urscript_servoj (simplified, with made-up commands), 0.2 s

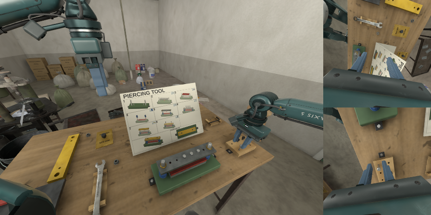R joints 101 44 -106 89 -82 81 -82, 514 -241 87, 0 1 -100, 82 57 0, 29. L joints 146 52 -111 102 -53 107 -6, 368 258 358, 1 0 -100, 82 57 0, 58. Torso joints 373. Base. Camera 117 21 473, 83 20 -53, 23 -97 0
right: servoj([1.7559, 0.7665, -1.8516, 1.5451, -1.4273, 1.4221, -1.4282])
right: rq_move(189)
left: servoj([2.5452, 0.9111, -1.9294, 1.7779, -0.9194, 1.8734, -0.0994])
left: rq_move(121)
set_torso([0.373])
set_base([0.000, 0.000, 0.0000])

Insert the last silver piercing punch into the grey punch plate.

right: servoj([1.7436, 0.7714, -1.8555, 1.5258, -1.4380, 1.4113, -1.4499])
set_base([0.000, 0.000, -0.0001])
